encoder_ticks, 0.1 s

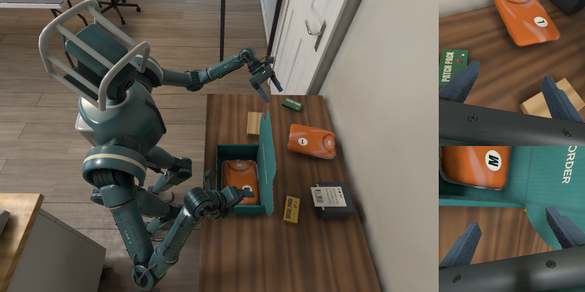R joints 26 50 3 132 67 -99 -76, 433 -276 156, 60 27 -75, 68 32 66, 90. L joints 41 31 -6 89 -114 80 -30, 612 251 123, 59 -58 -56, -70 -72 1, 86. Torso joints 286. Base. Camera 355 -583 959, 1 55 -83, 100 0 1
2349,2618,2082,3552,2805,924,1189,90,2517,2398,1980,3061,754,2959,1710,86,286,0,0,2048

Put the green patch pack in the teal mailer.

2351,2618,2082,3551,2806,923,1189,90,2602,2392,1933,2917,697,2959,1705,86,285,0,0,2048
